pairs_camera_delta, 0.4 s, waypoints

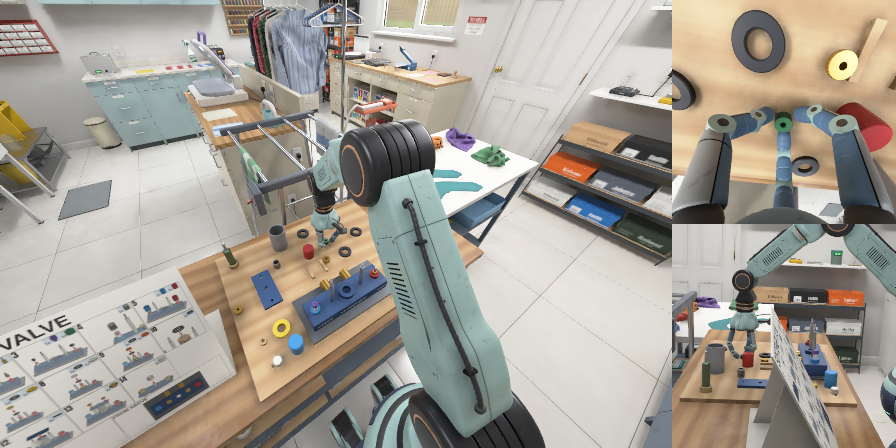R -38 59 812, 1 72 69, -98 16 -16, 27, tips 0 -21 146, 18 11 147, -19 11 147. Base. Camera 634, 0 -72 -69

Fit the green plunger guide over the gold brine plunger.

position x=+0 y=+0 z=+0 grip=-23 thumb thumb_x=+0 thumb_y=+6 thumb_z=+0 index index_x=-6 index_y=-4 index_z=+0 middle middle_x=+8 middle_y=-5 middle_z=+0 | base forward=+0 left=+0 turn_left=+0.0
